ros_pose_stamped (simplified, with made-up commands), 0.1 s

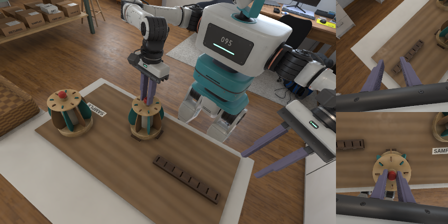R 483 -80 194, 10 1 -100, 4 -100 -1, 24. L 480 324 282, 52 -25 -81, -44 -90 -1, 44. Base. Camera 792 270 656, -53 -41 -75, -70 70 11
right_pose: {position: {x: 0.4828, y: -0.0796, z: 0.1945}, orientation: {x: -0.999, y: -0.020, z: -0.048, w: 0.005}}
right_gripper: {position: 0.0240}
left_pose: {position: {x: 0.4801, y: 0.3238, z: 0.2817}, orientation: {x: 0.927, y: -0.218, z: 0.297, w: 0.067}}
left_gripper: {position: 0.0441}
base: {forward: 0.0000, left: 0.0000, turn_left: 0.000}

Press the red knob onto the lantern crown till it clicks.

right_pose: {position: {x: 0.4822, y: -0.0803, z: 0.1885}, orientation: {x: -0.999, y: -0.021, z: -0.043, w: 0.003}}
right_gripper: {position: 0.0001}
left_pose: {position: {x: 0.4814, y: 0.3237, z: 0.2812}, orientation: {x: 0.927, y: -0.218, z: 0.297, w: 0.067}}
base: {forward: 0.0001, left: 0.0000, turn_left: 0.000}
